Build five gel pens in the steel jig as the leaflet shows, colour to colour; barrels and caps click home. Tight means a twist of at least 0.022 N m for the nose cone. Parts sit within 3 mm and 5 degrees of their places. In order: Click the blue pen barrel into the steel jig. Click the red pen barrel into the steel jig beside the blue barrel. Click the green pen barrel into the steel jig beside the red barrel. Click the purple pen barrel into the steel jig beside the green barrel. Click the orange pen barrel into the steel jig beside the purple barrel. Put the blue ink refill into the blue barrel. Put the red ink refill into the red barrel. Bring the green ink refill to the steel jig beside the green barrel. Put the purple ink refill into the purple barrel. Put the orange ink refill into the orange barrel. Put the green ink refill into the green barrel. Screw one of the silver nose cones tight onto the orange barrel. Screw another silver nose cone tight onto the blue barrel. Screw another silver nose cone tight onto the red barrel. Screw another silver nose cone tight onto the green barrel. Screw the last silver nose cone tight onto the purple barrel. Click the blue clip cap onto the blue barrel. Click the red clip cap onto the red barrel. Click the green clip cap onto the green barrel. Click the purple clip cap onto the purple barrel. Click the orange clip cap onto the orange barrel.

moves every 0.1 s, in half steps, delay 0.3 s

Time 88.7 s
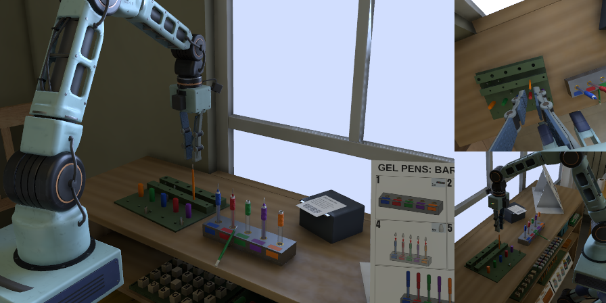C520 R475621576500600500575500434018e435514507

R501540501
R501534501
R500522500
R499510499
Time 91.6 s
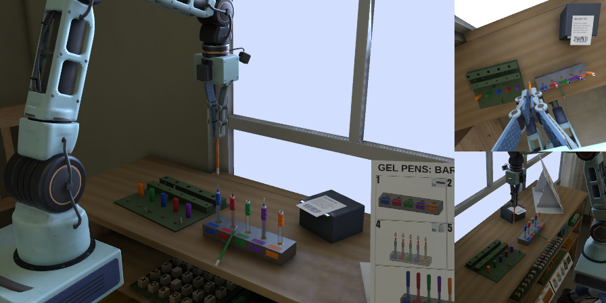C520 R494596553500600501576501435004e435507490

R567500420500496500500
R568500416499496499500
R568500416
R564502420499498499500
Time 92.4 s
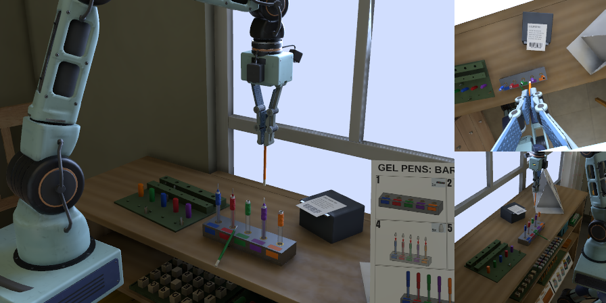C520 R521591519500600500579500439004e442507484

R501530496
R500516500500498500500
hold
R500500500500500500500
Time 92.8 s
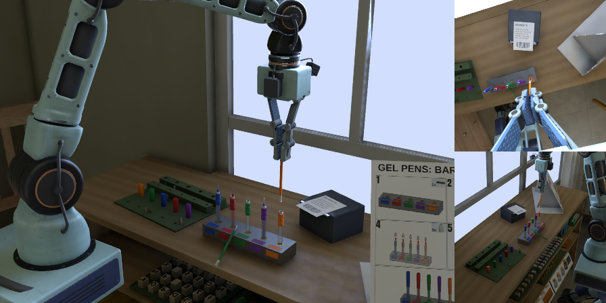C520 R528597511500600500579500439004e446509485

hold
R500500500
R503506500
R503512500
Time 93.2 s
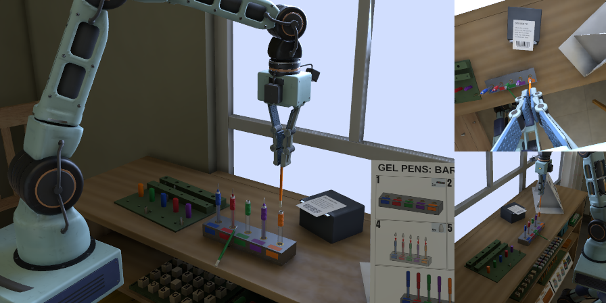C520 R528599511500600500580500440004e447509485

R503516500
R500518500
R500528500
R500538500
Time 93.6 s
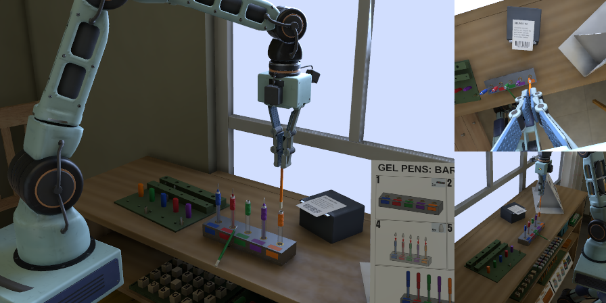C520 R528601511500600500580500440004e447509485

R499550501
R499556501
R499560501
R500560500
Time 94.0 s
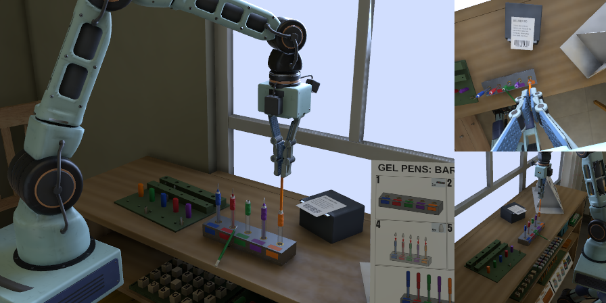C520 R528607511500600500580500440004e449510486

R500552500
R500542500
R500528500
R500518500
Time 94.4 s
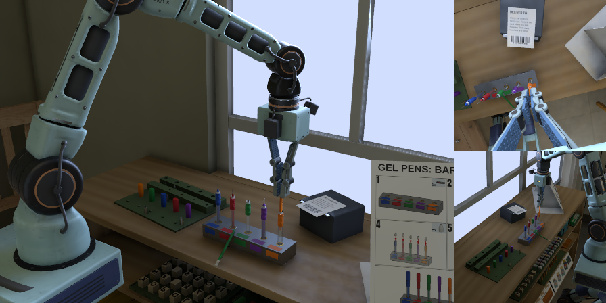C520 R528619512500600500580500440004e452512488

R499508501
hold
hold
hold
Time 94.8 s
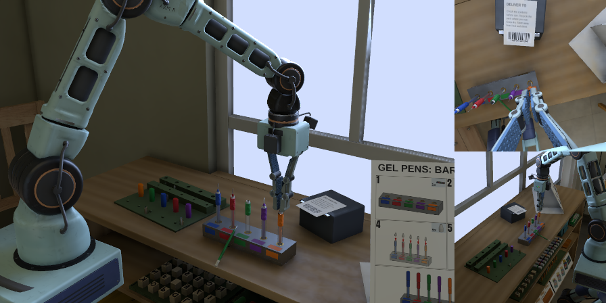C520 R528626511500600500580500440004e454513490

R500500500500500500512
hold
hold
hold
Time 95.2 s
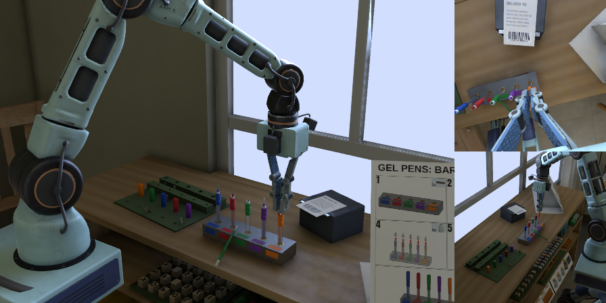C520 R528627512500600500580500440004e454513490

R500492500
R500480500
R494468500
R486460503
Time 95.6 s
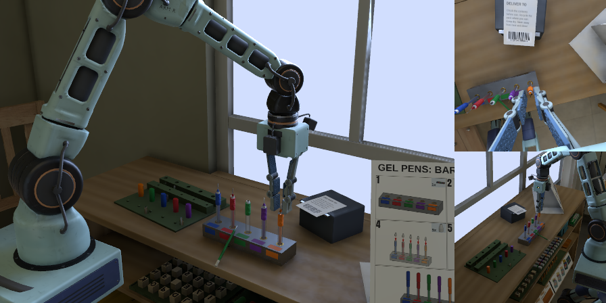C520 R528627512500600500580500440018e454513490

R462462508497494503500
R431474515493490504500
R409488521490484507500
R399500523487482507500
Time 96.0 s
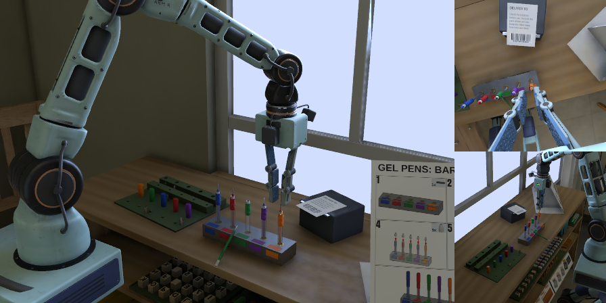C520 R527620512500600500580500440018e451511488

R413512519487482507500
R432524513492486506500
R459544508494490506500
R483566503496494504500
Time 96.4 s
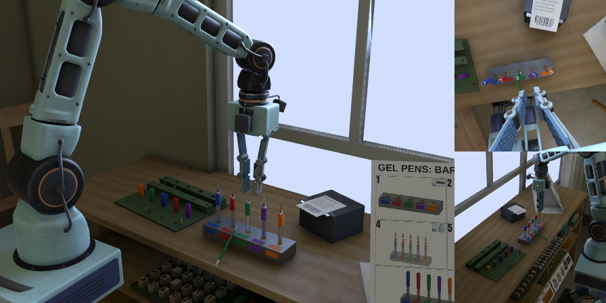C520 R509617516497600493586499449018e441507485

R497582503
R501588501
R500576500
R500552500
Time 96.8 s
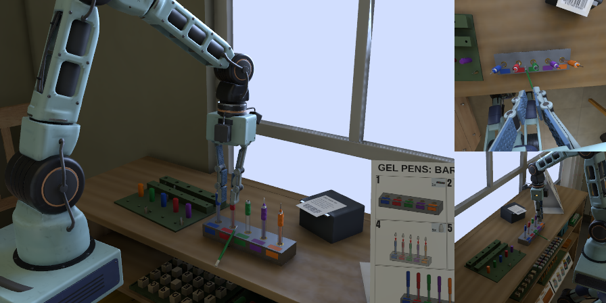C520 R499626518494599488590499456018e441508488

R500526500
hold
hold
hold
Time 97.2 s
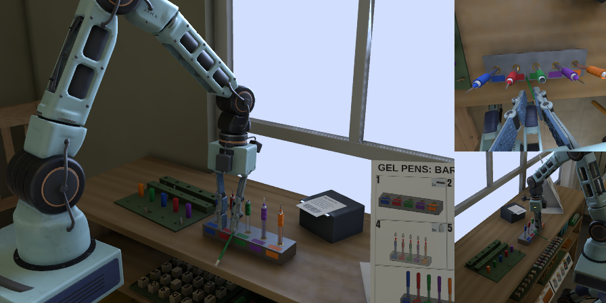C520 R499642518494599487590500456018e448512495

R501500499
R501502499
R501510499500498500500
R500520497
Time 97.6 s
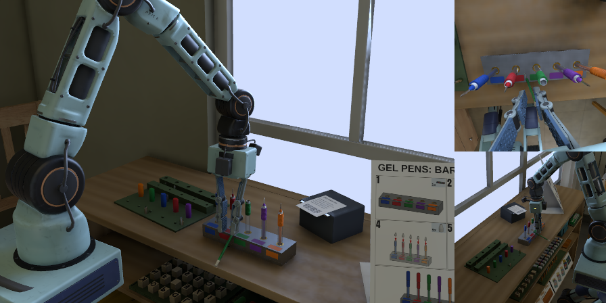C520 R499643518494599488590500456018e448513495

R499528499
R500530500
R500526500
R500518500
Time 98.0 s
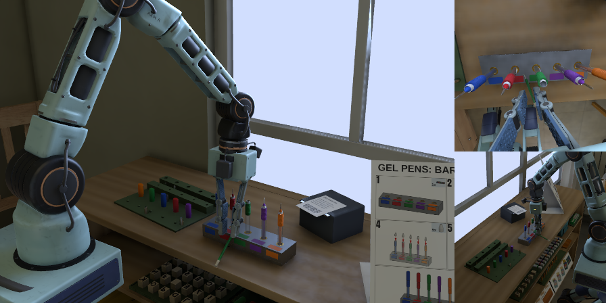C520 R499645517494599487590500457018e449513496

hold
R500502500
R500500500500500500482
hold
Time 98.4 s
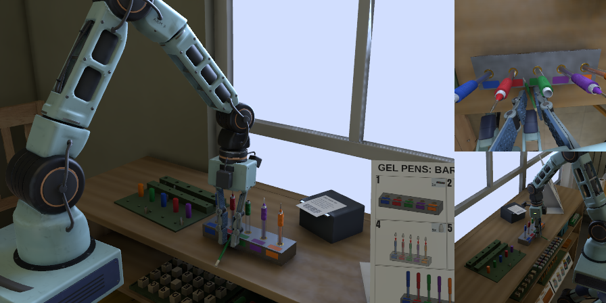C520 R499651517494599487590500457018e452515499

hold
hold
hold
hold
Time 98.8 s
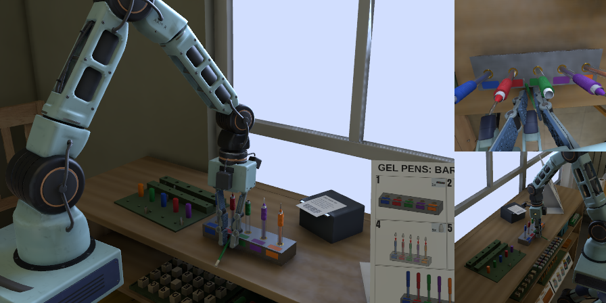C520 R499651517494599487590500457011e452516499

hold
hold
R500494500
R499484499
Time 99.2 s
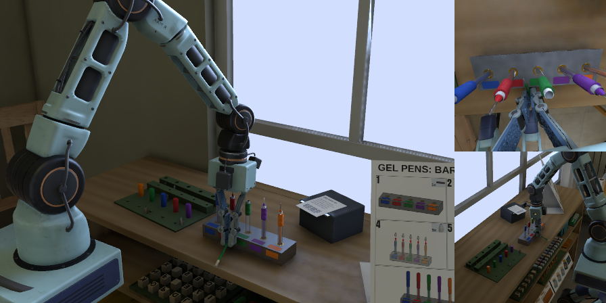C520 R499651517494599487590500457004e452516499

R498474496
R496468493
R497472494
R497482497
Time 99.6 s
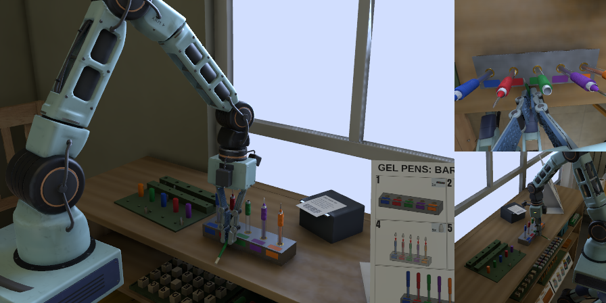C520 R499649517494599488590500457004e451515498

R499492499
hold
hold
hold
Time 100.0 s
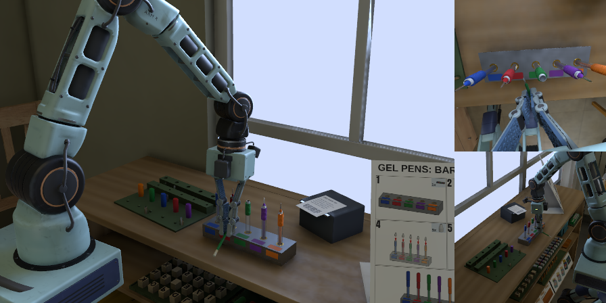C520 R498644516494599488590500457004e448512495

R500490500507498498500
R501476499515496495500
R500466497527494492500
R500462497532492492500
R501460499534492491500
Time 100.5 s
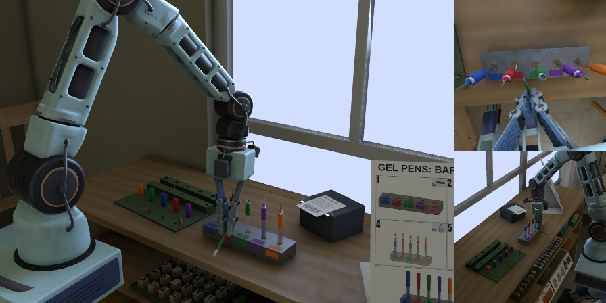C520 R498643516494599489590500457004e447511494

R501460499534492491500
R499460499534492491500
R499460499535492489500
R503460500535492489500
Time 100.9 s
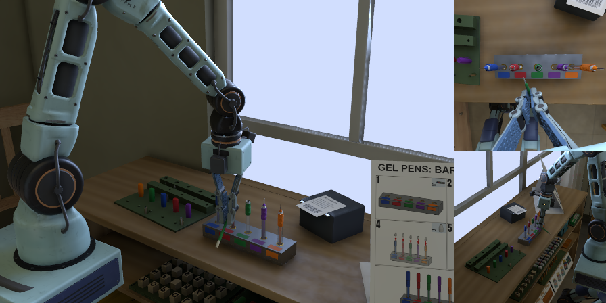C520 R498635516501599511593503463004e439506480

R504460501534492491500
R507460504534490491500
R511462505534490491500
R516464509535492489500
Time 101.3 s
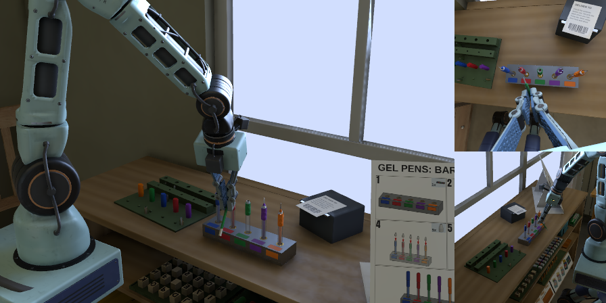C520 R498626516508593536595504469004e430503471

R517466511535492489500
R520466514535492489500
R524468515535492489500
R526470516532492489500
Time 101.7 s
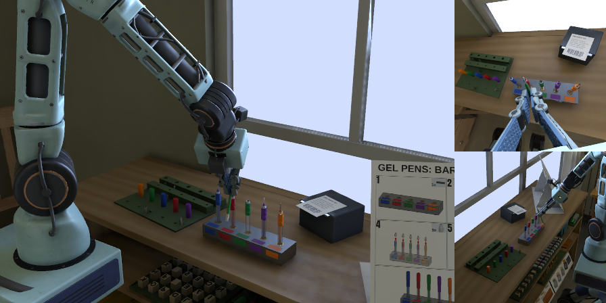C520 R501618517511580559597505476004e429502468

R527474515528492491500
R523484514520494494500
R519496512513498495500
R509506508507500498500
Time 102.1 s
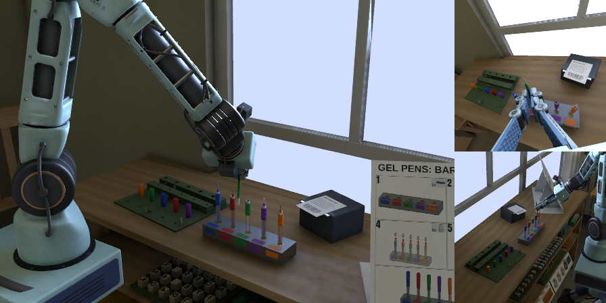C520 R506611520513561578598502483004e437504468

R503514503
hold
hold
R499502499
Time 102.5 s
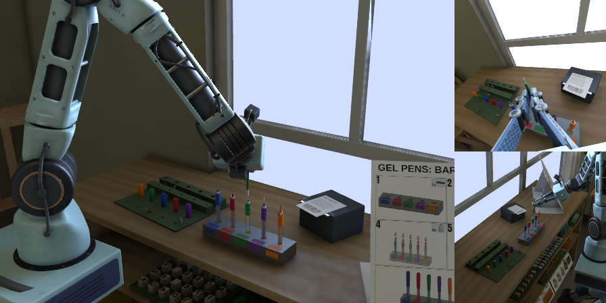C520 R510609522512552585599500485004e444506469

hold
hold
R500502500
R500506503
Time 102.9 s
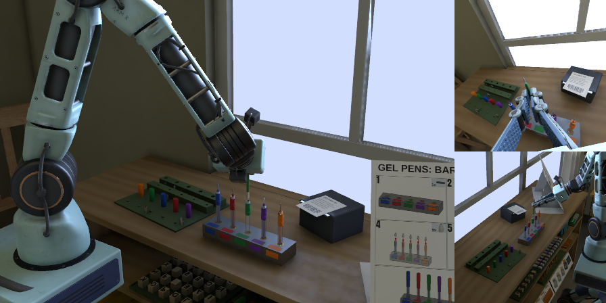C520 R510610522512552585599500485004e446506470

R500508503
R500506503
R501504501
hold
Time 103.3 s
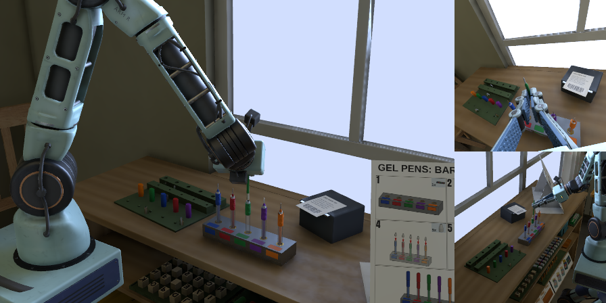C520 R510611523512552585599501485004e446507470

R500500500
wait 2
R500504500
R500510500
R500518500
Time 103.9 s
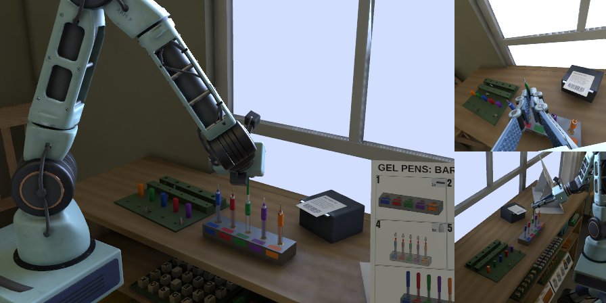C520 R510612523512552585599501485004e447507470

R500528500
R500536500
R500540500
R500538500
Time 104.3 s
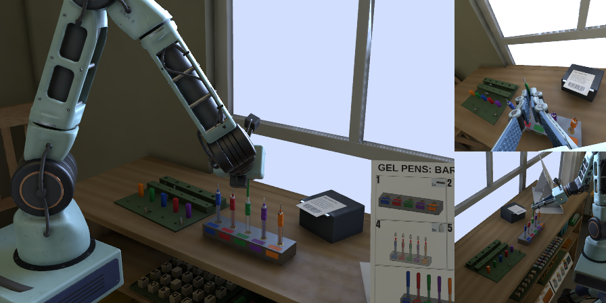C520 R510614523512552585599501485004e449508470

R500534500499500499500
R499524499
R499516499
hold
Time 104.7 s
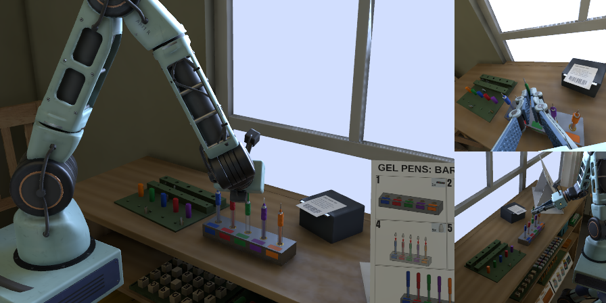C520 R510622523512551585599501485004e457511471

R500502500
hold
hold
R500500500500500500510
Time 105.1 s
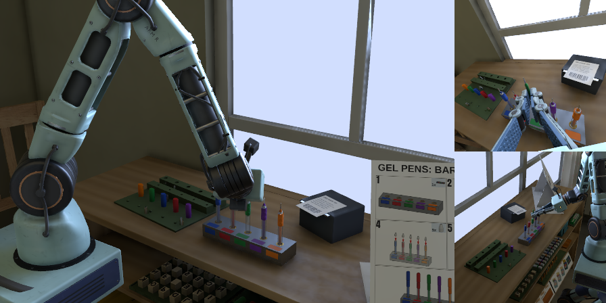C520 R510626523513552585599500485004e460513472

R500500500500500500508
hold
hold
hold
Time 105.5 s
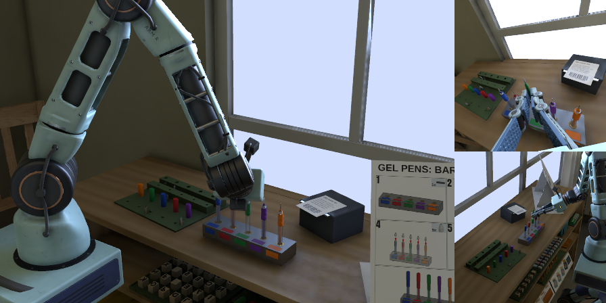C520 R510626523513552585599500485008e460513472

hold
R500494500
R500484500
R500466500
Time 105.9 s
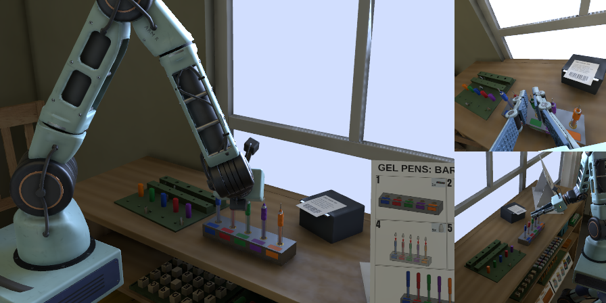C520 R510626523513552585599500485014e460513472

R500446500499504504500
R489440506495512509500
R472450518492522514500
R469470521492522514500
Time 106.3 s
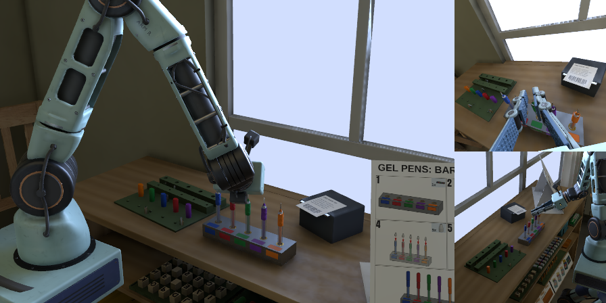C520 R510621523513552584599500485014e456511471

R486486512496512507500
Re488496489
R500502500
R501500499500500500500e502500486
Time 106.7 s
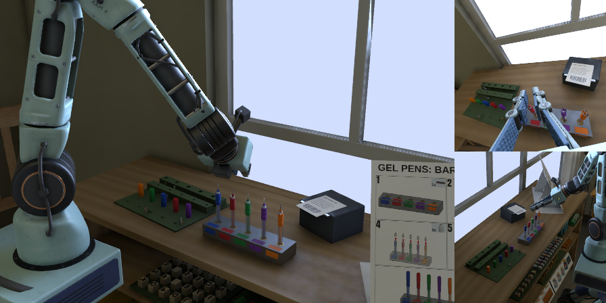C520 R505612526519558579596508471014e437504469

R499500501e502500486
R501500499e501500487
Re501500490
hold
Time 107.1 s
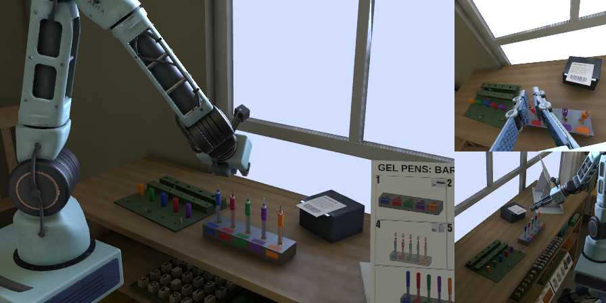C520 R505612526519558579595508471014e435504467

Re501500487
hold
Re501500484
hold
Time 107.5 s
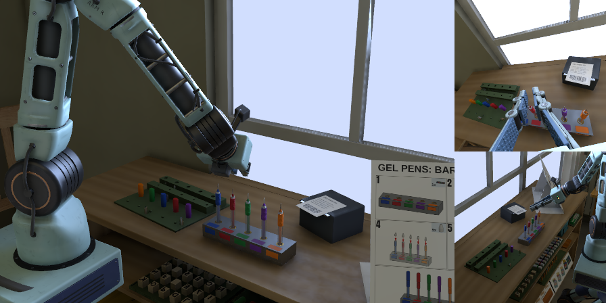C520 R505612526519558579595508471014e435504465

Re501500484
hold
R500500500500502500506e500502483
R479500516493516510500e457492522
